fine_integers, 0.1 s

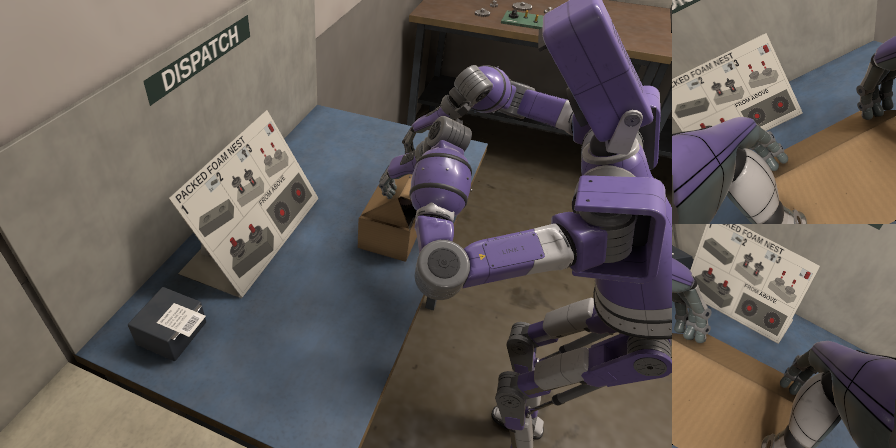R 481 -82 1060, -11 17 -98, 99 2 -11, 60, tips 15 9 124, 21 84 125, 4 83 125, -13 85 122. L 477 69 1060, -10 -18 -98, -99 -3 11, 60, tips 15 -9 124, 21 -85 126, 4 -83 125, -13 -85 121. Base. Camera 232 1042 1840, 30 -68 -67, -91 -41 0
48134,-8184,105996,-20687,-20936,-615,5960,1497,923,12421,2114,8441,12546,430,8325,12540,-1262,8460,12154,47722,6928,106038,21220,-20350,745,5951,1490,-937,12421,2116,-8460,12568,378,-8316,12535,-1261,-8483,12117,0,0,0

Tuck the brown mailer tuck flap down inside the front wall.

48299,-8218,105189,-21158,-21900,-2387,5968,1455,943,12397,2111,8457,12546,460,8344,12542,-1260,8477,12156,47845,6986,105230,21740,-21331,2461,5978,1498,-922,12421,2130,-8497,12569,378,-8416,12535,-1257,-8428,12112,-3,10,0
